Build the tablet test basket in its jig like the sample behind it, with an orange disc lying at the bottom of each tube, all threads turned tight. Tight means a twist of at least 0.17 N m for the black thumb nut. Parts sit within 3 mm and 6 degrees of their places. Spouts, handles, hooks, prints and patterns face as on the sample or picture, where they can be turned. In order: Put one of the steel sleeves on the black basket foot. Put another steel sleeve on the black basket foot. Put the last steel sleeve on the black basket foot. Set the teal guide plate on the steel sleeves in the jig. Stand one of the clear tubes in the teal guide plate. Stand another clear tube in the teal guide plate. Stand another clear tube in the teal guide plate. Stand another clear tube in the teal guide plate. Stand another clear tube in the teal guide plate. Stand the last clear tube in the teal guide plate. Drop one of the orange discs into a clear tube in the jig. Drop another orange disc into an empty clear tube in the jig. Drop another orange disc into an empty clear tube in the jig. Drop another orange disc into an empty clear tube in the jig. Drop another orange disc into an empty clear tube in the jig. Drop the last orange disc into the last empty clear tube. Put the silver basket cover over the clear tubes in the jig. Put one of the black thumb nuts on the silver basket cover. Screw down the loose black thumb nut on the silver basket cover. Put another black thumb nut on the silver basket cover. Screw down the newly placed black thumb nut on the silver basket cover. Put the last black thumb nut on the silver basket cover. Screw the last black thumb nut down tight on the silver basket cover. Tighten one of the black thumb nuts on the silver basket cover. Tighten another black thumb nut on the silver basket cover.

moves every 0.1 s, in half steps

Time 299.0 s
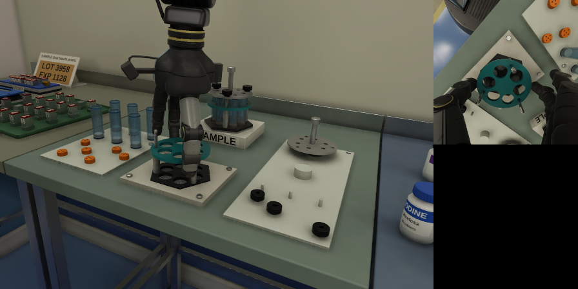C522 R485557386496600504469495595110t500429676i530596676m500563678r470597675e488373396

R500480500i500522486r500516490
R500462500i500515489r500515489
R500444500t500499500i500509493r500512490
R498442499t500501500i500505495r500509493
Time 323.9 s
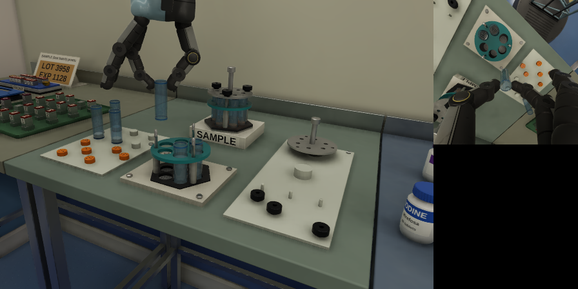C522 R473531405495600499401495484019t500478676i530595676m500520678r470595676e468346406

R556456459e510462472
R565454449e489464491
R562472450e499484493
R554506460500500500500e522512488
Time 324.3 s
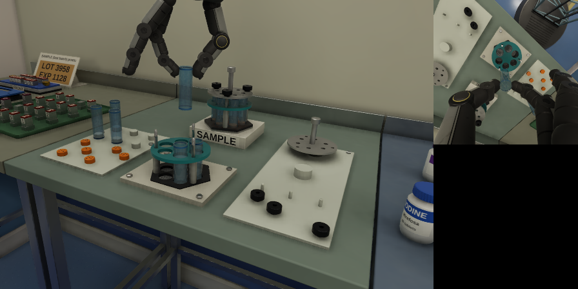C522 R488522394495600499401495484019t500478676i530595676m500520678r470595677e470339401

R539538473e538538486
R521556485e549550482
R509558495e547550481
R501550498e544546477
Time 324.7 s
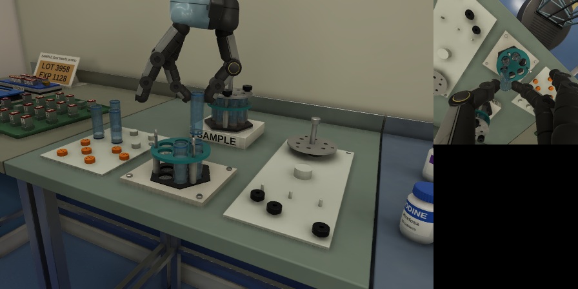C522 R492534391495600499401495484019t500478676i530595676m500520678r470595677e479349398

R500532500e533528479
R499514502e515512489
hold
R499498502
